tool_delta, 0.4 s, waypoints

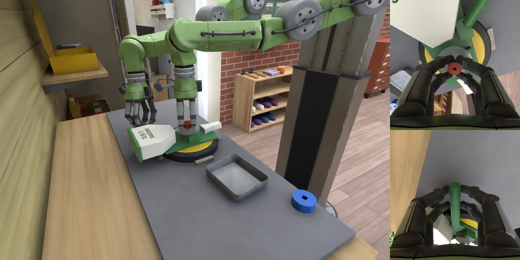R -199 344 688, 3 98 -20, 50 16 85, 16, tips 18 -16 146, 18 16 146, -18 17 146, -18 -16 146. L -35 308 620, 0 100 0, -4 0 100, 3, tips 18 9 147, 18 -9 147, -18 -12 147, -18 10 146. Base. Camera 411, -2 48 88, 100 3 0

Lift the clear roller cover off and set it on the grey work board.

R499500499500501500485t500509497i500486494m500488496r500513495 L500500500500501387497t500491496i500512495m500515494r500486494 B500500500
